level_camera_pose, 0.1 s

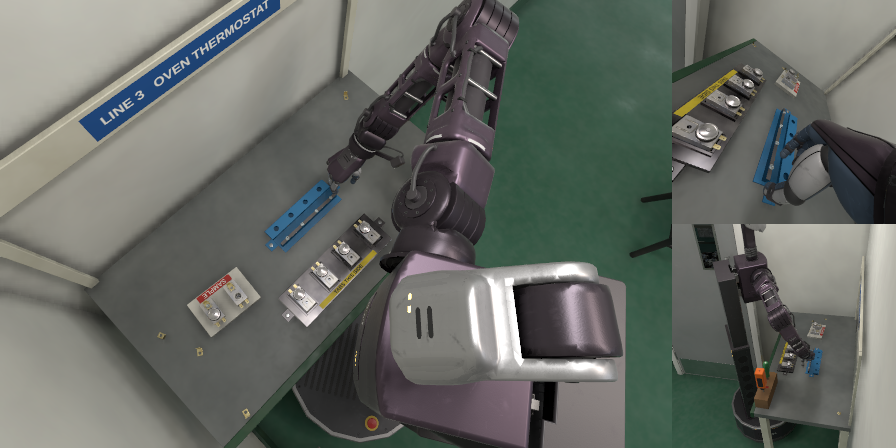R 79 915 405, 7 100 -2, -85 5 -53, 22, tips 13 15 105, 13 63 106, 5 37 63, -8 34 56, -18 32 50. Base. Camera 1824, 6 95 32, 100 -6 0
R520729351507600498415505447022t500500500i500500500m500500500r500500500l500500500 B500500500

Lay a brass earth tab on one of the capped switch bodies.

R516729356513599502409513461011t499508500i500492500m500499500
